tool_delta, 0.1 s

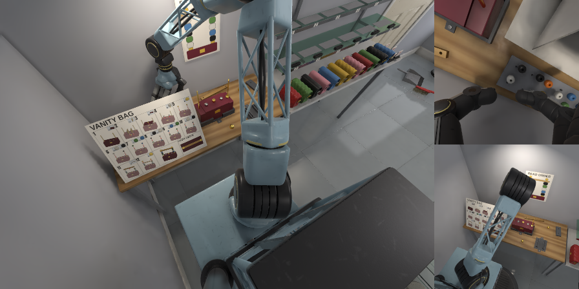R -225 676 681, -1 100 -2, -58 -3 -81, 29, tips 0 -28 157, 30 125 157, 0 25 160, -30 124 157. Camera 799, 0 86 51, 100 0 0

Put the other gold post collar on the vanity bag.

R474554519499495470501t500500500i500500500m500500500r500499501
